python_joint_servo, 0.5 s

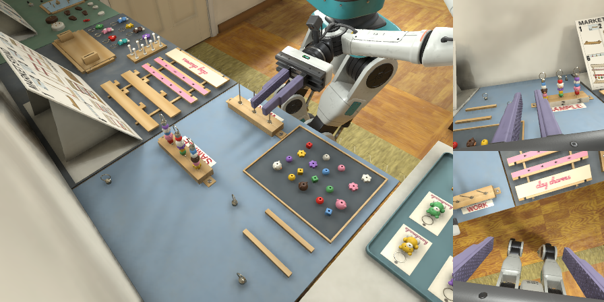R joints 105 0 -78 88 104 -102 90, 367 68 262, 0 0 -100, 0 -100 0, 128. L joints 13 72 -59 135 -38 -85 104, 461 388 130, 90 41 -15, 42 -91 -1, 23. Torso joints 346. Base. Camera 649 843 565, -13 -63 -77, -95 30 -8
right.servo_j([1.826, 0.008, -1.365, 1.533, 1.822, -1.781, 1.579])
right.gripper.move(0.128)
left.servo_j([0.232, 1.248, -1.026, 2.350, -0.659, -1.492, 1.817])
left.gripper.move(0.023)
torso.move(0.346)
base.move(0.000, 0.000, 0.000)

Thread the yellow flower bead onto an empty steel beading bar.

left.servo_j([0.427, 1.470, -0.822, 2.331, 0.254, -1.243, 1.594])
